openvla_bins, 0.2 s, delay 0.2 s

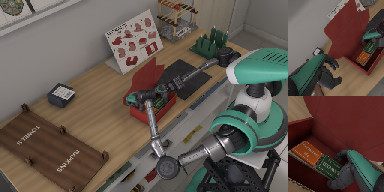R 94 28 1793, 0 70 72, -80 -43 42, 72, tips 15 2 124, 24 90 125, 6 90 125, -10 41 62, -21 39 56. L -33 61 1521, 0 69 72, 54 61 -58, 28, tips 15 -25 124, 24 -69 125, 7 -68 125, -10 -40 66, -21 -39 60. Base. Camera 1330, 0 -70 -71

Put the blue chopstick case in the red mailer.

141 108 106 128 128 128 140 128 124 128 128 133 128 128 132 128 128 128 128 128 128 128 128 128 128 128 128 128 75 128 128 128 128 128 128 128 128 128 128 128 128 128 128 128 128 128 128
